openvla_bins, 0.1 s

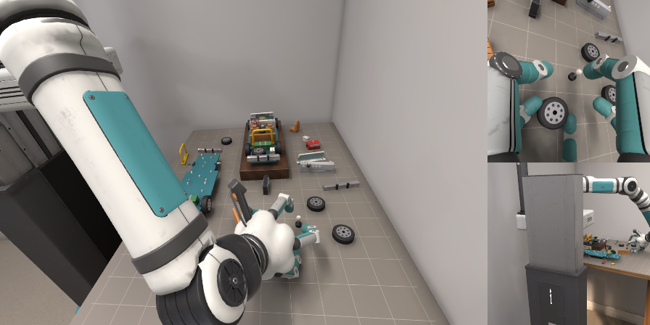R 80 131 446, 48 2 88, 76 49 -42, 68, tips 0 -42 145, 39 -12 145, 24 33 145, -23 35 145, -40 -16 145. Base. Camera 406, -11 -83 -55

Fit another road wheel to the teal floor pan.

128 128 128 128 128 128 59 128 124 129 135 126 130 132 133 130 124 134 130 121 126 130 128 128 128
